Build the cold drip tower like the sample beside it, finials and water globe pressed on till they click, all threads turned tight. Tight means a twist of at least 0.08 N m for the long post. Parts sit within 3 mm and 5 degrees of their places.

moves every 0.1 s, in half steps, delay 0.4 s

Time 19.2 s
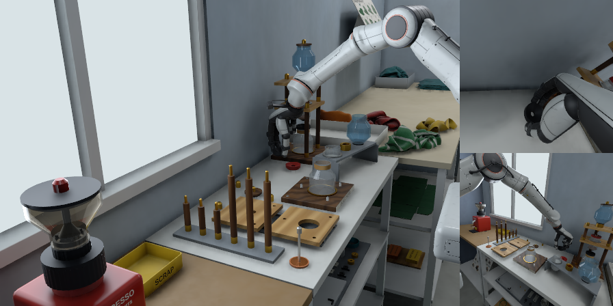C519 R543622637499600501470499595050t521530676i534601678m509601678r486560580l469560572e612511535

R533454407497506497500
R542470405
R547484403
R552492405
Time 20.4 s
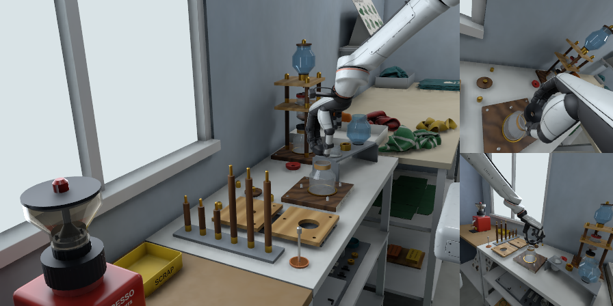C519 R569604579499600502476498597050t521530676i534601678m509601678r486561579l469560572e641478490

hold
hold
hold
R501498502
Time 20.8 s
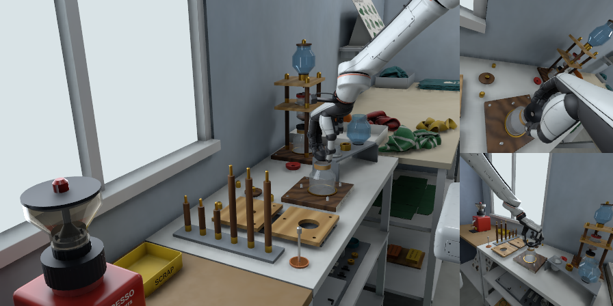C519 R570607578500600500476500597050t521530676i534601678m509601678r486561579l469560572e641478491

hold
hold
R502500499
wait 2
R500502500
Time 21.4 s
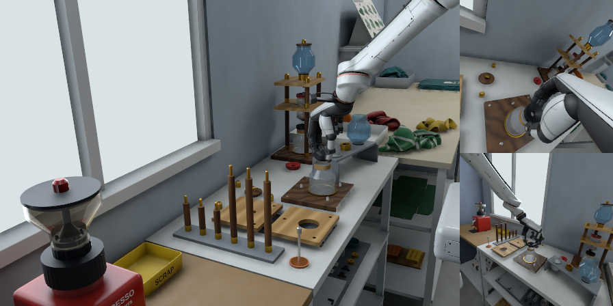C519 R570607578500600500476500597050t521530676i534601678m509601678r486561579l469560572e641478491

R497506500
R499506498
R502506499
R502508499
R500510500
R500512500
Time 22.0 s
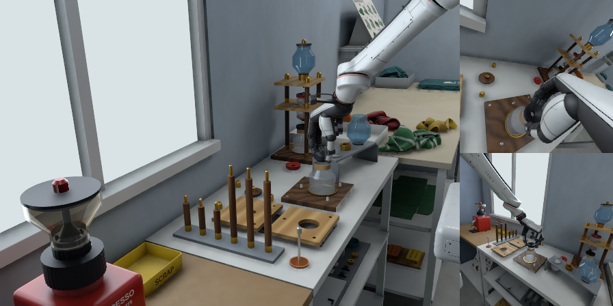C519 R569608578500600500476500597050t521530676i534601678m509601678r486561579l469560572e640478492

R502512499
hold
hold
R502502499t500511498i500495499m500495499
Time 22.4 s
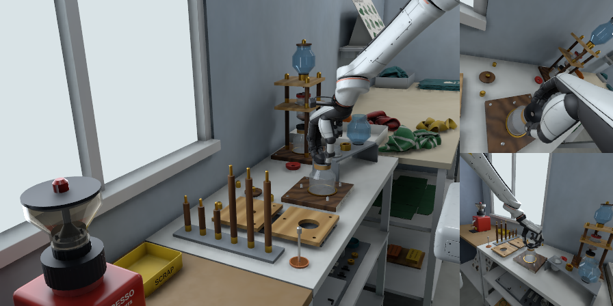C519 R569610578500600500476500597050t521530676i534601678m509601678r486561579l469560572e639479493

Rt500504500i500498500m500498500
Rt500499500i500501500m500501500
R503496500t500499500i500502500m500501500
R503476500t500498500i500502500m500502500
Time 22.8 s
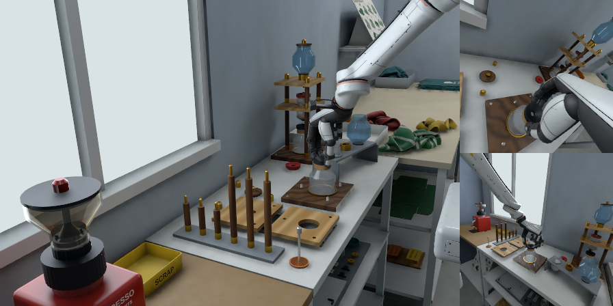C519 R569612578500600500476500597050t521529676i534601678m509601678r486561579l469560572e638479493

R497454497500498500500t500498500i500502500m500502500
R485434484500488500500t500495500i500506500m500506500r500499502l500499502
R469424468500478500500t500493500i500510500m500509500
R455424454500466500500r500497508l501497507
R445434444499458498500r500498505l501498504
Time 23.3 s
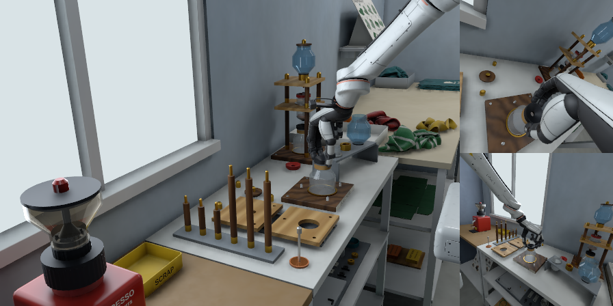C519 R569610578500600500476500597054t521527677i534603678m509603678r486561579l469560572e639479492

R437438438498454501500r500496506l501498508
R436440436498452501500r500497505
R434446437498452501500l501499506
R432452434496450501500r500500503
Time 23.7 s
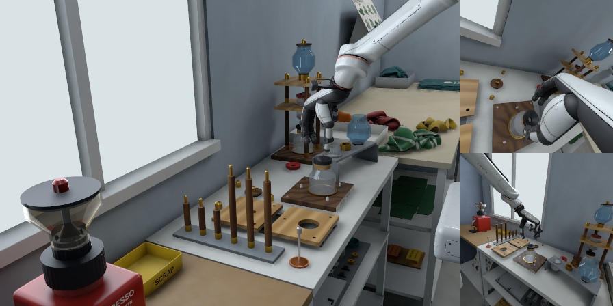C519 R563595572500600501462499592069t521521677i534612678m509612678r486559583l469558575e647477485

R430460433496448501500r500501502
R428466432498446501500r500501502
R425476429497444503500r500501502
R424482425497442503500
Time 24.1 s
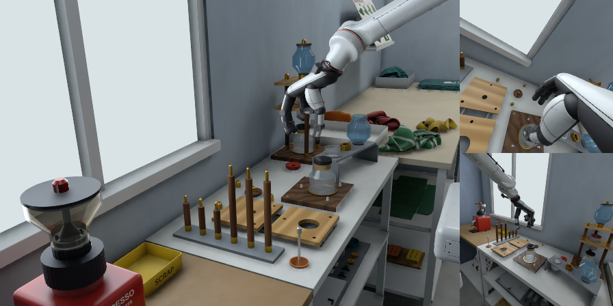C519 R549582558501600502432499573071t521520677i534613678m509613678r486555591l469556583e651476480

R424488425497442503500
R423488426497442503500
R423490426496440501500
R426494424496438501500
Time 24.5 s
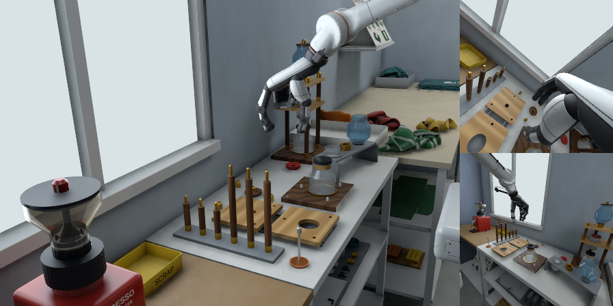C519 R533574543501600501408500539072t521520677i534613678m509613678r486556593l470555585e648477482

R429502421497438503500
R432508419497434503500
R439518424496432501500
R450526435496438501500
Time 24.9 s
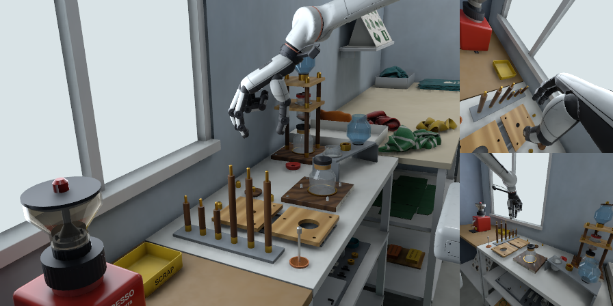C519 R516572526501600502400501495072t521520677i534613678m509613678r486557594l470555585e637478487

R471536461496456501500
R493540488497476503500
R504526502497490503500
hold
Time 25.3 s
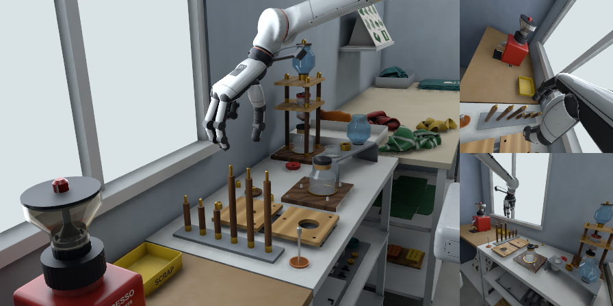C519 R503573511501600502412502453072t521520677i534613678m509613678r486557594l470555585e620484492

R503500500
hold
R503498500
hold
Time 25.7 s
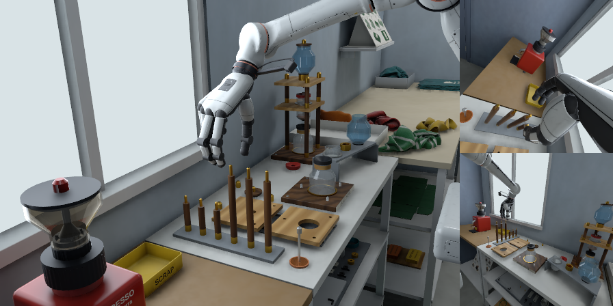C519 R497580504500600501429500430072t521520677i534613678m509613678r486557594l470555585e611489495

R504496502
hold
hold
hold
R503504503t500505500i500495500m500495500
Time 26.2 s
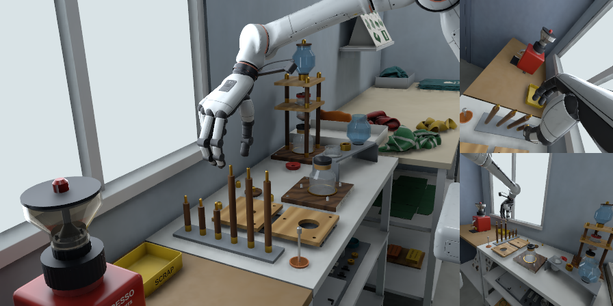C519 R497581504500600500429500430072t521520677i534613678m509613678r486557594l470555585e611489495

R503510503
R501514504t500505500i500495500m500495500
R500514503t500504500i500495500m500495500
R500514503t500504500i500495500m500495500
R501514502t500504500i500495500m500495500
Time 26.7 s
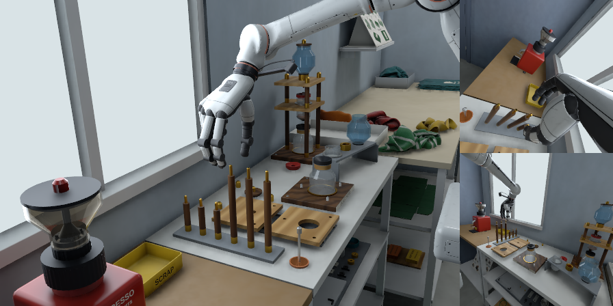C519 R498581504500600500429500430067t521522677i534610678m509610678r486557594l470555585e611489495

R503516503t500504500i500495500m500495500
R504514502t500504500i500495500m500495500
R503512500t500504500i500495500m500495500
R503512500t500505500i500495500m500495500
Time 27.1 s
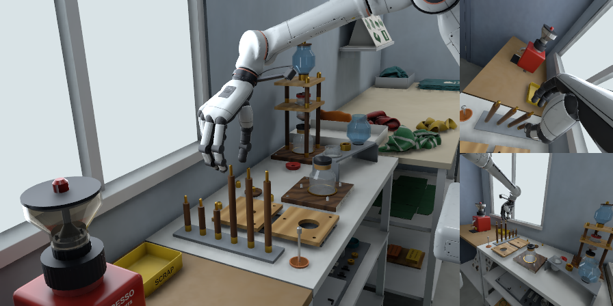C519 R497585505500600500429500430055t521527677i534604678m509604678r486557594l470555585e609490496

R503512500t500505500i500495500m500495500
R503510500t500505500i500495500m500495500
R503510500t500505500i500495500m500495500
R503512500t500505500i500495500m500495500
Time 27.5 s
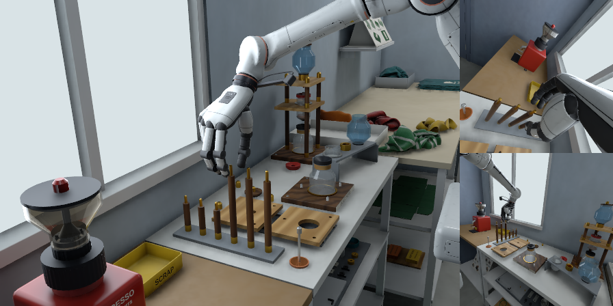C519 R497588505500600500429500430044t521532677i534598678m509597678r486557594l470555585e609491496

R503512500t500505500i500495500m500495500
R503510500t500505500i500495500m500495500
R503508500t500505500i500495500m500495500
R503506500t500505500i500495500m500495500
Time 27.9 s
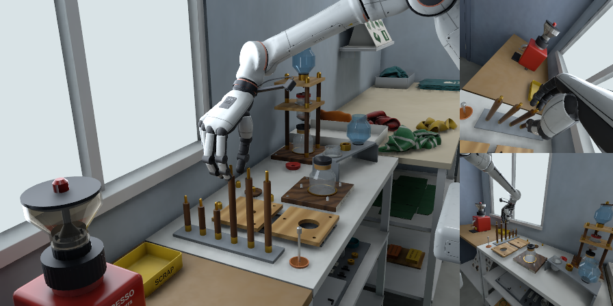C519 R497591505500600500429500430032t522538677i534591678m509591678r486557594l470555585e608491496

Rt500505500i500495500m500495500
Rt500505500i500495500m500495500
R503498500t499505500i500495500m500495500
Rt499505500i499494500m500495500
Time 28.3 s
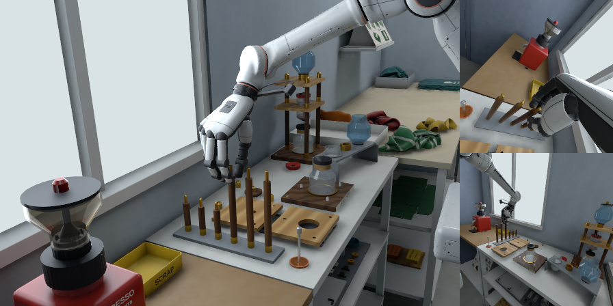C519 R497594505500600500429500430019t522544677i534585678m509585678r486557594l470555585e607492497

Rt500502499i499499499m500499499
Rt501509497i499497498m500497498r500501498l500500499
R503496500t502515495i499495498m500494497r500500496l501500496
R503474500t502519494i498491497m500492496r500500496
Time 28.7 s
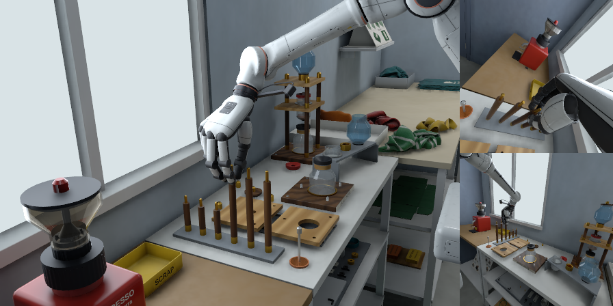C519 R497594505500600500429500430009t521549677i534580678m509579679r486557594l470555585e607492497

R504450502r500500496l501501496
R517436515m499491496r499500496l501501496
R532430531t500512497i499494498m499494498r499500496
R548430544t501514496i499493498m499493497r500501496l500501497
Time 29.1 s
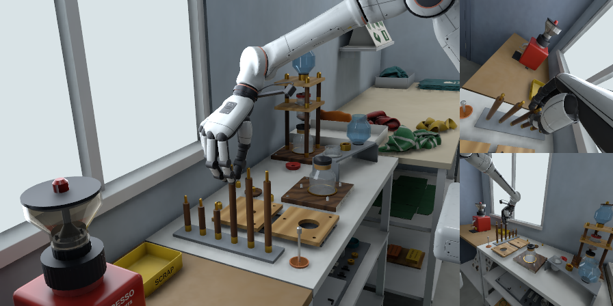C519 R497594505500600500429500430007t522550676i534579678m509579678r486557591l470555582e607492497

R560434555t501516495i498492497m500492496r500501496l500501497
R567440561t501517495i498491497m500491496r500501496l500501497
R573446565500500497500r499501497l500501497
R576458562t501517494r499501497l500501497
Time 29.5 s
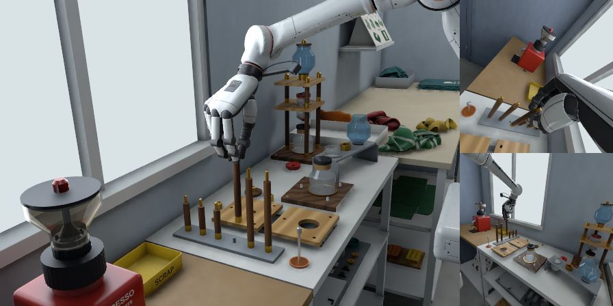C519 R501580509499600500429499430007t522551677i534579678m508579678r486557586l470556578e612489496

R580468564r500502498l500501498
R584474566
R585480568r500502499l500501499
R584484566499498496500
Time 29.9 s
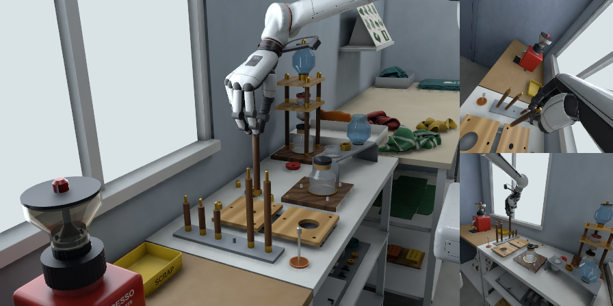C519 R516567523499600500429499430006t522551677i534579678m509579678r486558582l469558574e622484497

R585486565
R585486565
R585484565
R585484565500498497500
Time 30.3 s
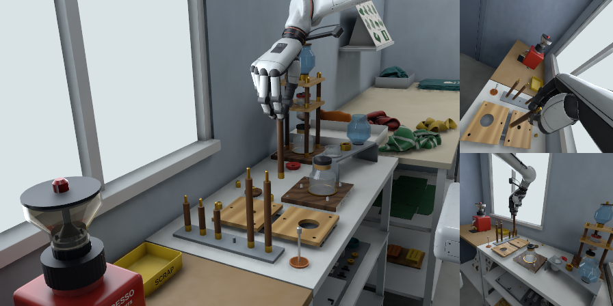C519 R533562537498600500429499430006t522551676i534579678m509579678r486560580l469559572e631482497

R584484566
R584486566
R583486564
R585486565
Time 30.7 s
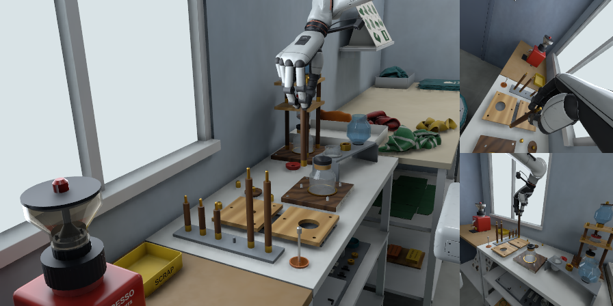C519 R551559552499600500429499429006t522551676i534579678m509579678r486560579l469560572e636481499

R584490566500498497500
R577510564
R566534563499498496500
R544564552
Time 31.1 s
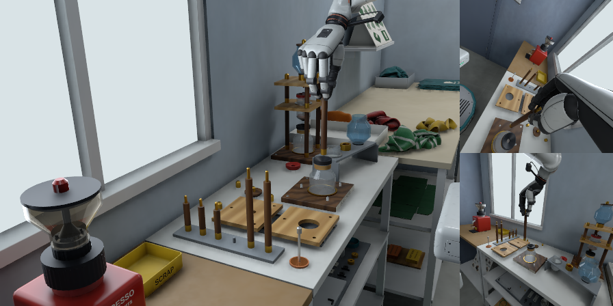C519 R569556566498600500430499429006t522551676i534579678m509579678r486560579l469560572e639481503

R521590539502498496500
R504600527503496497500
R501598520
R500578510
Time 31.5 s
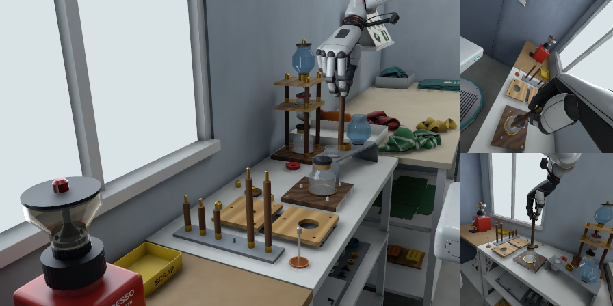C519 R585560581499600499430499428006t522551676i534579678m509579678r486560579l469560572e641484511

R501554502501498502500
R500526497
hold
hold
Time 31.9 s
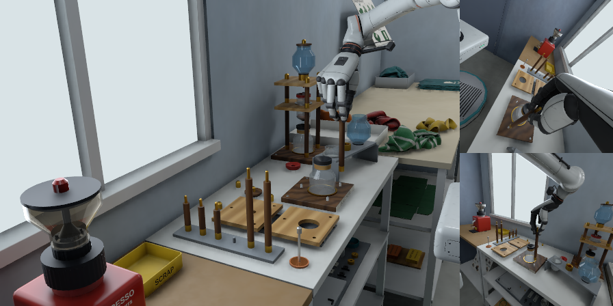C519 R586581587500600499432500427006t522551676i534579678m509579678r486560579l469560572e638488520

R502498499502500499500
hold
R499500496
R495504491
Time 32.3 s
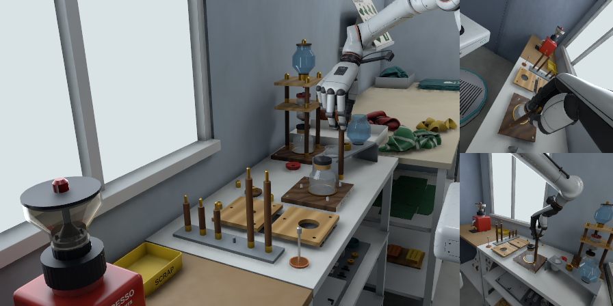C519 R586587587500600500432499426006t522551676i534579678m509579678r486560579l469560572e638490523

R495506491
R498506494
hold
hold
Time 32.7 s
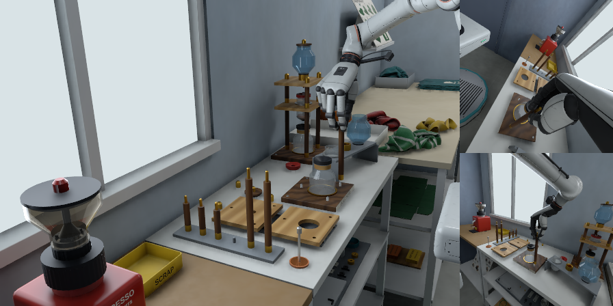C519 R585587586500600500432500426006t522551676i534579678m509579678r486560579l469560572e638490522

hold
Rt502516495m499490495r499501500
hold
R499500496t501513496i498492497m500492496
Rt501511497i498493497m500494497
R502498496
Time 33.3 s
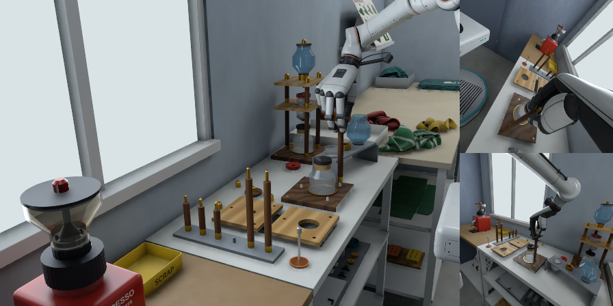C519 R585588586500600500432500426006t522551676i534579678m509579678r486560579l469560572e637490522

hold
hold
R505496503
R508496507
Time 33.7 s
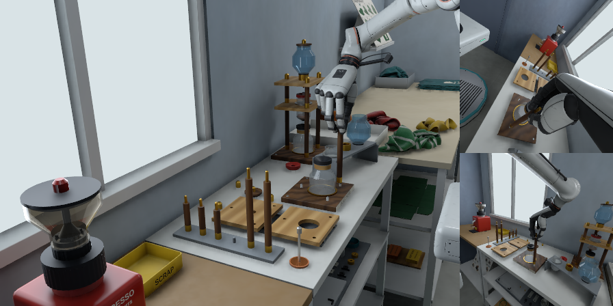C519 R584589585500600500432500426006t522551676i534579678m509578678r485561579l468560572e637490522

R507498505
hold
hold
hold
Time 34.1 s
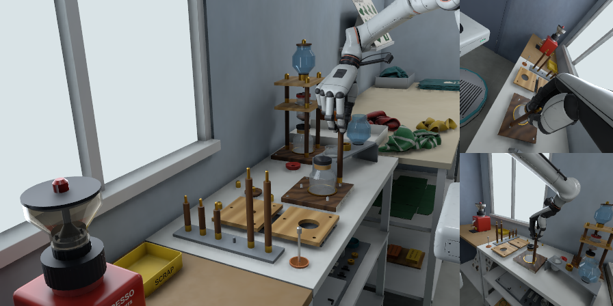C519 R585588586500600500432500426006t522550677i534579678m509578678r485561579l468560572e637490522

R500498500
hold
hold
R502500499
R502504499
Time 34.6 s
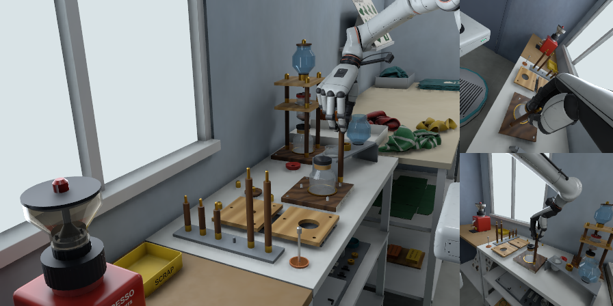C519 R586588587500600500432500426006t522550677i534579678m509578678r485561579l468560572e638490523

R502508499
R503510497
R503508497
R502504496
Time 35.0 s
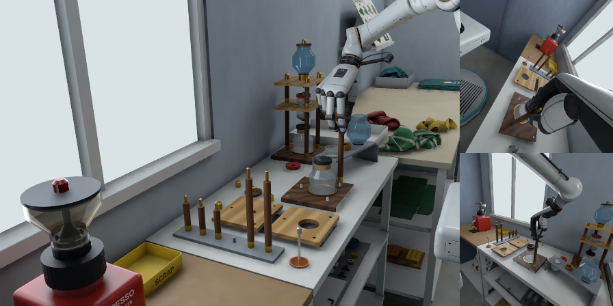C519 R586588587500600500432500426006t522550677i534579678m509578678r485561579l468560572e637490523

hold
hold
R502498499500512500500t500515495i498493498m500494497
R502500499500528500500t500517495i498492498m500493497
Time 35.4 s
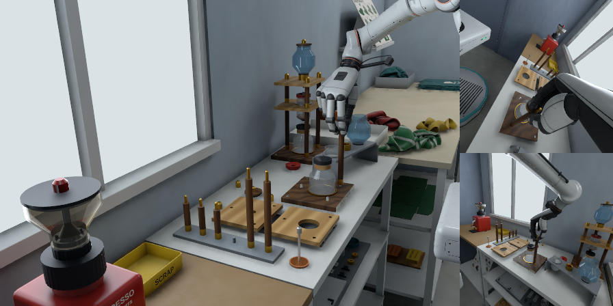C519 R586591587500600500432500426006t522550677i534579678m509578678r485561579l468560572e637491524

R502500499501558502500t500515496i498493498
R503500497501586502500t501516495i498492497
R503500497501600502500t501517494m499492496
R502502496504602502500
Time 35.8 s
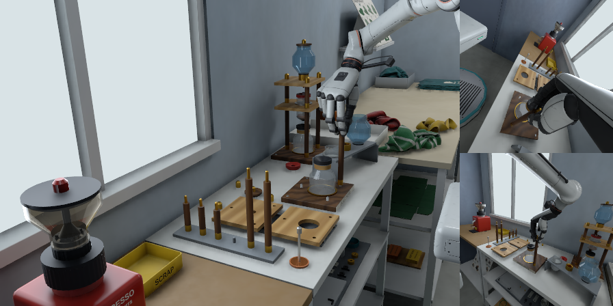C519 R586591587501600500427500431006t522550677i534579678m509578678r485561579l468560572e638490523

R503500495504596502500
R503500495504586502500
R502500496503572500500
R502500496503558500500
